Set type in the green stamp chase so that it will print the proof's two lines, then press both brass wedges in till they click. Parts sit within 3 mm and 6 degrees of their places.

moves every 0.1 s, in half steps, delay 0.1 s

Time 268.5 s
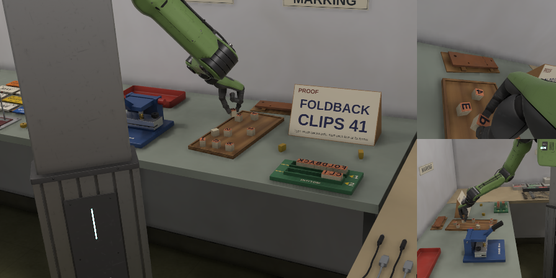C524 R506687726504600502593495537006t515532624i516560625m507545563r490543556e497617645

R500506492500482500500
hold
R498502499500500500500
hold
hold
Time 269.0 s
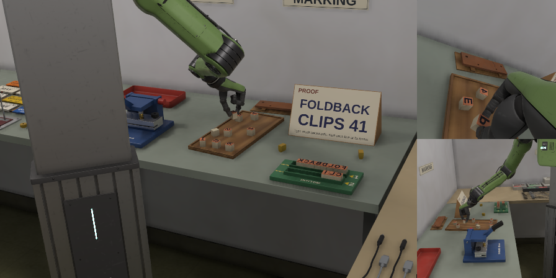C524 R506688724505600501588495548006t515532624i516560625m507545563r490543556e499615643

hold
B500500504
B500500508
B500500509
hold
hold
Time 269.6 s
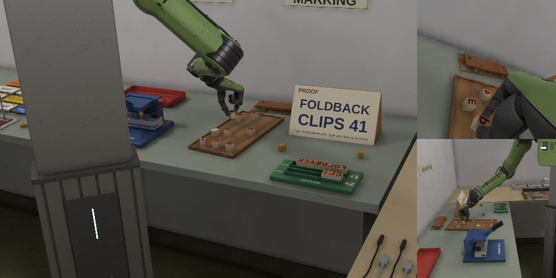C524 R504688726505600502587495549006t515532624i516560625m507545563r490543556e498615644

hold
R502510501499500502500t502511497r500501500
R502520501499502504500
R500524500
R500522500499498502500
